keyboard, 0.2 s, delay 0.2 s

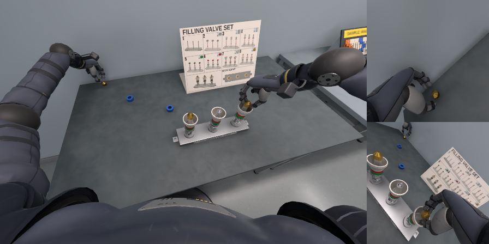R 239 347 315, 0 100 0, -54 0 84, 16, tips 12 32 124, 24 63 125, 7 62 124, -10 43 56, -22 42 51. L -469 457 601, 0 100 -1, 11 -1 -99, 33, tips 15 -23 124, 24 -71 126, 6 -71 125, -10 -41 66, -21 -39 59. Base. Camera 504, 0 83 56, 100 0 0

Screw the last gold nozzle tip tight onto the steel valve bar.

R> q8 z7 thumb 0 -1 0 index 0 -1 0
